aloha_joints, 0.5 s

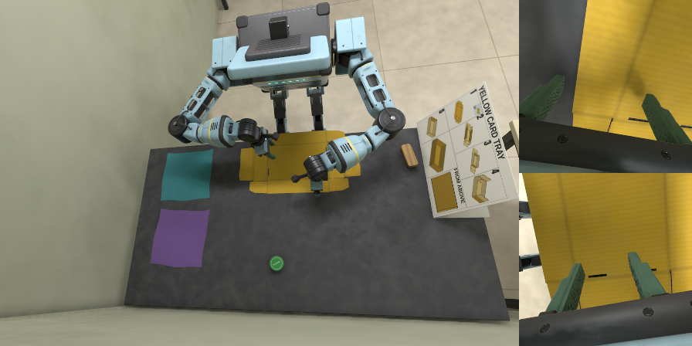R joints 111 42 -76 127 -90 83 -10, 395 -90 888, -1 30 -95, 100 9 1, 56. L joints 112 24 -84 90 -95 93 -25, 530 96 826, -6 0 -100, -100 0 6, 100. Torso joints 345. Base. Camera 944 117 2036, -35 -21 -91, -3 98 -21
[1.952, 0.425, -1.466, 1.571, -1.665, 1.632, -0.437, 0.91, 1.936, 0.725, -1.332, 2.223, -1.568, 1.445, -0.182, 0.51, 0.345, 0.000, 0.000, 0.000]

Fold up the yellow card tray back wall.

[1.952, 0.426, -1.466, 1.573, -1.668, 1.630, -0.433, 0.91, 1.827, 0.620, -1.412, 2.120, -1.747, 1.358, -0.094, 0.51, 0.345, 0.000, 0.000, 0.000]
